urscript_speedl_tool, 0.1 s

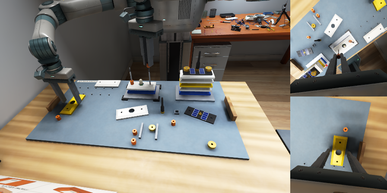R -396 444 538, -1 100 0, -98 -1 19, 73. L -14 303 587, 0 100 -1, -78 0 63, 15. Base. Camera 1344, -6 64 76, 100 9 0

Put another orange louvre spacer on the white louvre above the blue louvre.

speedl(in_tool([0.000, 0.000, 0.026, 0.00, 0.00, 0.00]), a=5) # right
rq_move(110) # right
speedl(in_tool([-0.002, 0.003, 0.036, 0.00, 0.00, 0.00]), a=5) # left
rq_move(237) # left
set_base([0.000, 0.000, 0.00])
